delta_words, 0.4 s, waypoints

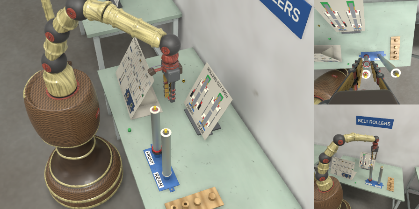R 24 1107 1085, 1 100 0, 33 0 -94, 26. Base. Camera 1539, -2 73 68, 100 3 0

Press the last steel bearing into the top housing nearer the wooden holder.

R up 20 near 100 tipaway 0 close 11 B500501500
